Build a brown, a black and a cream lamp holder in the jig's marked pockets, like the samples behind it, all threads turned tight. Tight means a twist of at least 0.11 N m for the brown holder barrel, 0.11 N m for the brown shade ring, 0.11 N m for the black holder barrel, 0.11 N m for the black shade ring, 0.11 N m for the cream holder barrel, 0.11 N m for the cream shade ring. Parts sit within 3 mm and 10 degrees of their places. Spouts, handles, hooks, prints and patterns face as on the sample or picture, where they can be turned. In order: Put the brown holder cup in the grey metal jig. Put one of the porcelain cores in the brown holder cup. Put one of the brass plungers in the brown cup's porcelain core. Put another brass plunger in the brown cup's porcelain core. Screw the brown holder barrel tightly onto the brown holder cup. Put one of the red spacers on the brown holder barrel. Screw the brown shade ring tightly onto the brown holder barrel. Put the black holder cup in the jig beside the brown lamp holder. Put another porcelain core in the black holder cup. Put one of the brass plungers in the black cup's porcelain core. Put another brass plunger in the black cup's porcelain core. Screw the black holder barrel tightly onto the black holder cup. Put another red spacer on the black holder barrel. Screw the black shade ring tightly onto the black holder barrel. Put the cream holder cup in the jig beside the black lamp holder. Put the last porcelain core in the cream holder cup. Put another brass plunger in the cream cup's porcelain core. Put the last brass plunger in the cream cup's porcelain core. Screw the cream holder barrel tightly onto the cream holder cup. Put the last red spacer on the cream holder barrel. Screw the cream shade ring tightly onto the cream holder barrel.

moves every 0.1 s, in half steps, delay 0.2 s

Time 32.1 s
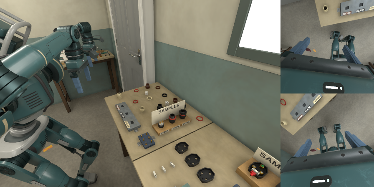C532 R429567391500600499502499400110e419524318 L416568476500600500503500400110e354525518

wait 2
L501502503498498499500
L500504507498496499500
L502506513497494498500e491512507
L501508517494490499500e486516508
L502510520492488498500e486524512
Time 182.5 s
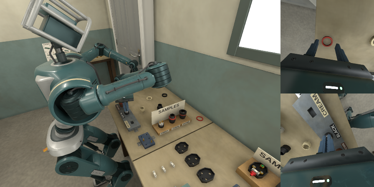C532 R466633424500600499400500492004e511550371 L479642508500600500538500408054e413558530

hold
R502494501500498500538
R504476500500496500500
R520464505500490500500
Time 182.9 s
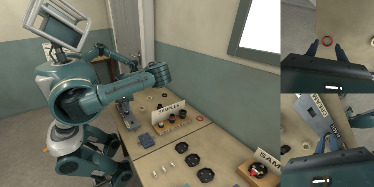C532 R466633424500600499400500492022e511550371 L479642508500600500538500408054e413558530

R555468514500478500500
R585480522500468500500
R600494527500464500500
R605506527500464500500
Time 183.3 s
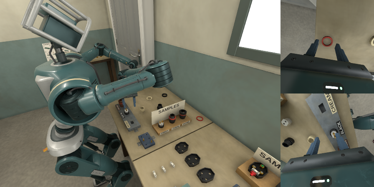C532 R474627426500600499402500480056e511548367 L479642508500600500538500408054e413558530

R604512524500464500500
R603512526501464498500
R603512526501464498500e501516510
R599512526499464497500
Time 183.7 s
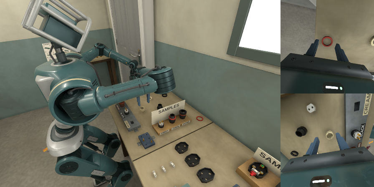C532 R497628432499600499411499454056e513551362 L479642508500600500538500408054e413558530

R585516522500468500500
R564518517500476500500
R541518513501484498500
R521514508
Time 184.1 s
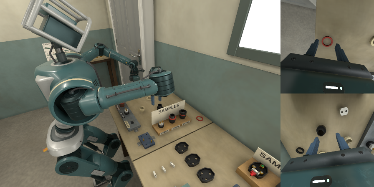C532 R517631437499600499425499434056e513556365 L479642508500600500538500408054e413558530

R508508502501496498500
hold
R500500500
hold
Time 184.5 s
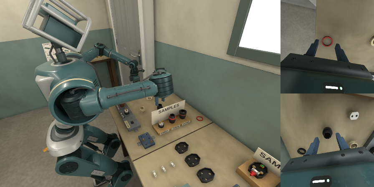C532 R521634438500600500429499429056e513559367 L479642508500600500538500408054e413558530

R500506500500502500500
R498524499
R498540499
R498544499
R500540500
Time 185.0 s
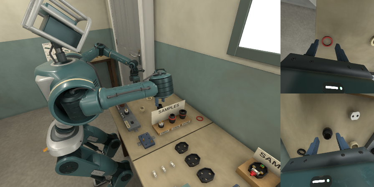C532 R521636438500600500429500430056e513560367 L479642508500600500538500408054e413558530

R500528500
R500518500
R500508500
hold
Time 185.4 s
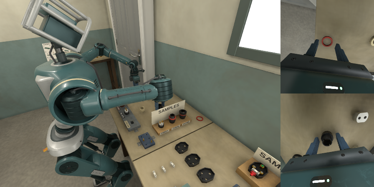C532 R521644438500600500429499430056e513564368 L479642508500600500538500408054e413558530

hold
R500500500498500499476
hold
hold
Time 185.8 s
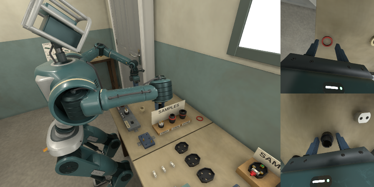C532 R521645438500600499429500430056e513565368 L479642508500600500538500408054e413558530

hold
hold
hold
R496494500500498500492
R487482499500494500500
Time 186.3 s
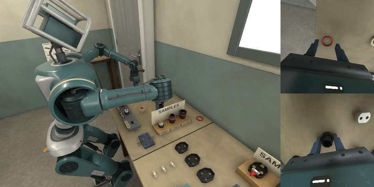C532 R521645438500600499429499430039e513565369 L479642508500600500538500408054e413558530

R473470495500486500500
R448466490500476500500
R429466483500468500500
R420466483499466502500e500468488
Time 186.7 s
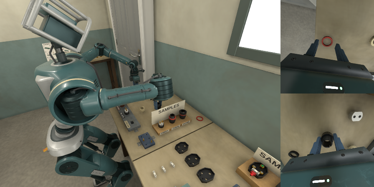C532 R516641437501600499434500424039e513562367 L479642508500600500538500408054e413558530

R415468482499464502500
R415470482499464502500
R415470482499466502500
R414470484499466502500
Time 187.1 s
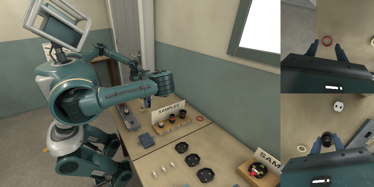C532 R498634434501600499457500410039e513556364 L479642508500600500538500408054e413558530

R414472484500464500500
R415472482500464500500
R421478484499468502500e491478523
R431492487499472502500
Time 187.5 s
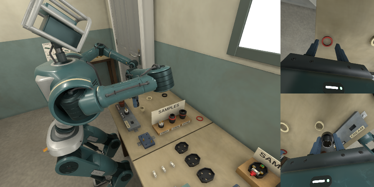C532 R479627430501600499483500401039e512552366 L479642508500600500538500408054e413558530

R446504489500478500500
R467514492500486500500
R483518497499492502500
hold
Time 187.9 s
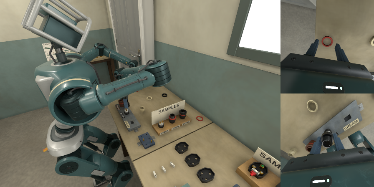C532 R466626427501600499502499400039e511549371 L479642508500600500538500408054e413558530

hold
hold
R502502501
R503506499
R503508499
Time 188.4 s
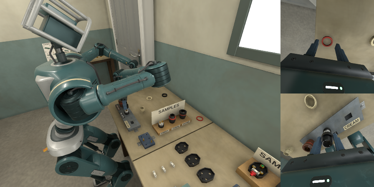C532 R465628427500600499505499400039e511550373 L479642508500600500538500408054e413558530

R502510501
R500512500
R500512500
R500510500
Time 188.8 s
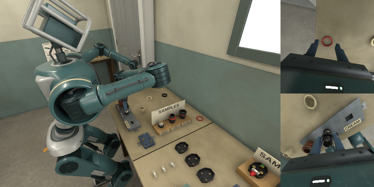C532 R465630427500600499504499400039e511551373 L479642508500600500538500408054e413558530

R500510500
R500510500
R500510500
R500512500
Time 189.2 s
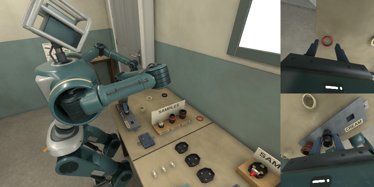C532 R465632427500600499504499400039e511553373 L479642508500600500538500408054e413558530

R500512500
R500510500
R500510500
R500508500
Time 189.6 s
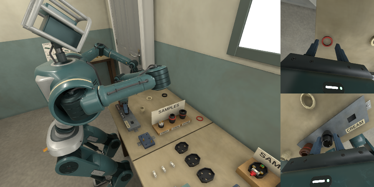C532 R465635427500600499505499400039e511554374 L479642508500600500538500408054e413558530

hold
hold
R500506500500544500500
R500506500500590500500
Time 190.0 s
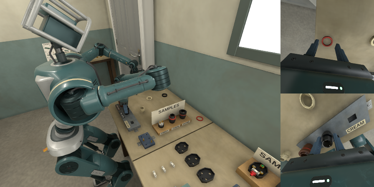C532 R465635427500600499505499400039e511555374 L479642508500600500538500408054e413558530

R502506501500608500500
R502506501500608500500e499504502
R502506501501608498500
R502506501501608498500
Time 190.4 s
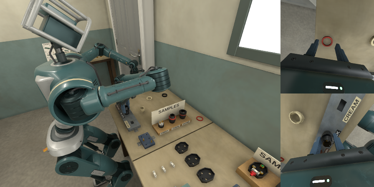C532 R465635427500600498444499417039e511556374 L479642508500600500538500408054e413558530

R502506501501610498500
R502506501501610498500
R502506501501608498500
R502506501501608498500e500506500
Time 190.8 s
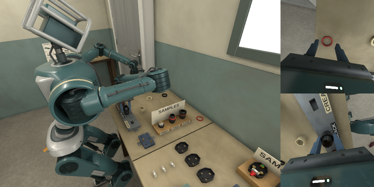C532 R465635427500600498401500484039e511557374 L479642508500600500538500408054e413558530

R502506501501610498500
R502506501501610498500
R502506501501608498500
R503506499500608500500
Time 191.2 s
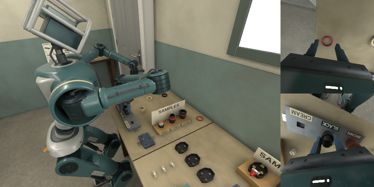C532 R465636427500600498421501561039e511559373 L479642508500600500538500408054e413558530

R503506499500610500500
R503506499498608499500
R503506499498608499500e502506501
R503506499501602498500
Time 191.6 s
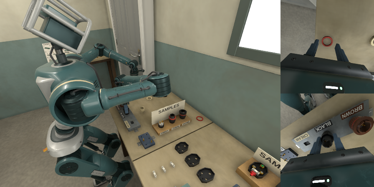C532 R465636427500600499490501600039e512561372 L479642508501600500538500408054e413558530

R503506499501564498500
hold
hold
R502506501500500500500
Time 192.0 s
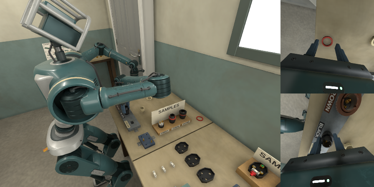C532 R465636427500600499547501588039e512563372 L479642508500600500538500408054e413557530

R500500500
hold
hold
hold
R500500500500500500510
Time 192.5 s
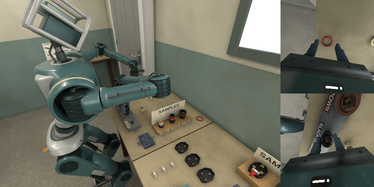C532 R465636427500600499547501588039e512563372 L479642508500600500538500408054e413557530

hold
hold
hold
R500500500500496500500
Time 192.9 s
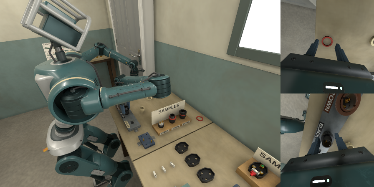C532 R465636427500600499547501588049e512563372 L479642508500600500538500408054e413557530

R502502501500464500500
R502504501500422500500
R502504501500400500500
R500502500500394500500
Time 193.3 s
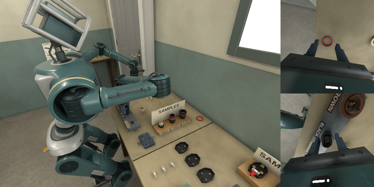C532 R465636427500600499529501596049e512563372 L479642508500600500538500408054e413557530

R500500500500394500500e497486505
R500500500500394500500 Le500500500
R500498500500394500500
R500500500500394500500
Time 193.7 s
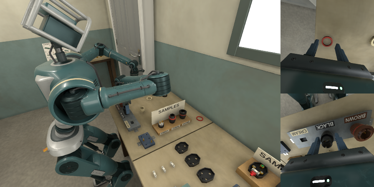C532 R465637427501600499451501587049e512561373 L479642508500600500538500408054e413557530

R500502500500394500500
R500500500500394500500
R500500500500392500500
R500500500500394500500
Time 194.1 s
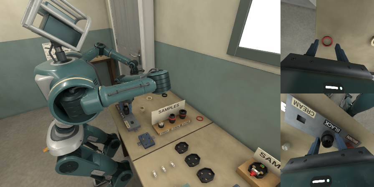C532 R465636427500600499403501525049e512558373 L479642508500600500538500408054e413557530

R500500500499394502500e498488503
R498500499499394502500
R500500500500394500500
R500500500500394500500
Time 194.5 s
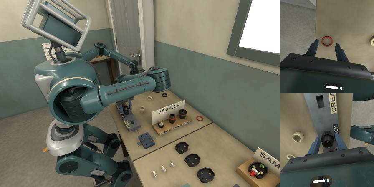C532 R465636427500600499415499447049e511557374 L479642508500600500538500408054e413557530

R500500500500394500500
R500500500500394500500
R500500500500394500500e498488503
R500500500500394500500
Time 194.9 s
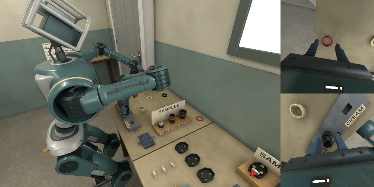C532 R465636427500600499480499402049e511556374 L479642508500600500538500408054e413557530

R500500500500394500500
R500500500499392502500
R500500500499394502500
R500500500500394500500
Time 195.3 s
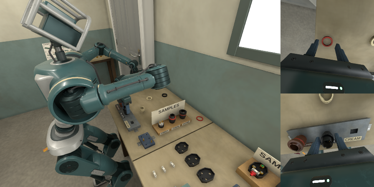C532 R465636427500600499557499418049e511554375 L479642508500600500538500408054e413557530

R500500500500394500500e498490503
R500500500500394500500
R500500500500394500500
R500500500500396500500
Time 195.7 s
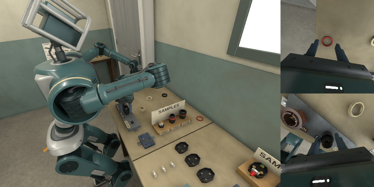C532 R465636427500600499599500485049e510553375 L479642508500600500538500408054e413557530

R500500500500430500500
R500500500500472500500
hold
R500500500500500500486
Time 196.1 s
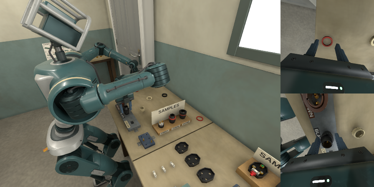C532 R465636427500600499589501545049e510552375 L479642508500600500538500408054e413557530

hold
hold
hold
R500500500500504500500
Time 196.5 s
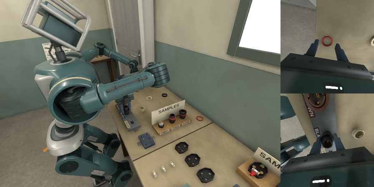C532 R465636427500600499589501546039e510552375 L479642508500600500538500408054e413557530

R500500500500538500500
R500500500500580500500e500498500
R502500501500600500500
R502500501500606500500
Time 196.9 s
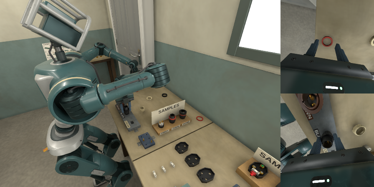C532 R465636427500600499596501526039e510552375 L479642508500600500538500408054e413557530

R502500501500608500500
R502500501501606498500
R502500501501606498500e501502498
R502500501500606500500
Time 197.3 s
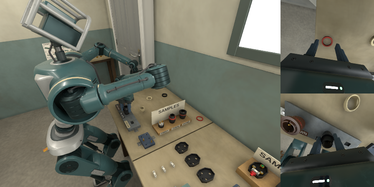C532 R465636427499600498586500449039e511553375 L479642508500600500538500408054e413557530

R502500501500606500500
R502500501501606498500e501500498
R502500501501606498500
R502500501501608498500
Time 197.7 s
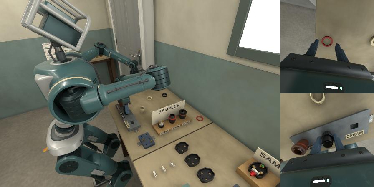C532 R465636427499600499522499403039e511555374 L479642508500600500538500408054e413557530

R502500501501606498500
R502500501501606498500e500504500
R502500501500606500500
R502500501500606500500
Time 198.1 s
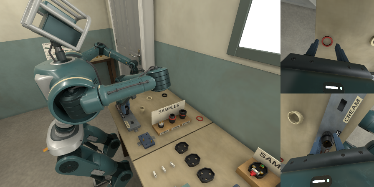C532 R465636427500600499445499417039e511556374 L479642508500600500538500408054e413557530

R502500501501606498500
R502500501501608498500e500500500
R502500501499608497500
R502500501499606497500
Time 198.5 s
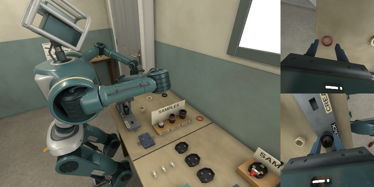C532 R465637427500600499401499483039e512558373 L479642508500600500538500408054e413557530

R502500501501606498500
R502500501501606498500
R502500501500606500500e501504498
R502500501500606500500
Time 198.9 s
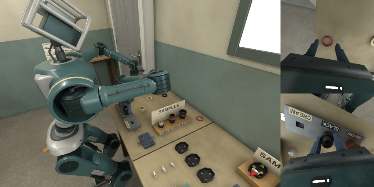C532 R465637427500600499420500560039e512559373 L479642508500600500538500408054e413556530

R500502500499606497500
R500502500499606497500
R500500500500608500500
R503500499500604500500e502508497
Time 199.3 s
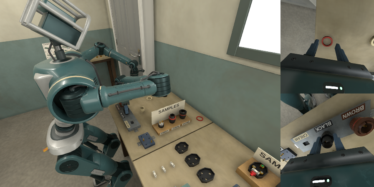C532 R465637427500600499489502599039e512561373 L479642508500600500538500408054e414556530

R502500501500570500500
hold
hold
R500500500501500498500
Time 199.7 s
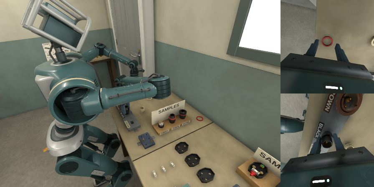C532 R465637427500600498548502588039e512564372 L479642508500600500538500408054e413557530

hold
R500500500500500500500
R500500500500500500510
R500500500500500500509
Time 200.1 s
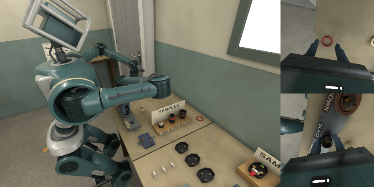C532 R465637427500600499548501587039e512564372 L479642508500600500538500408054e413557530

hold
hold
R501500498500498500500
R500500500500464500500
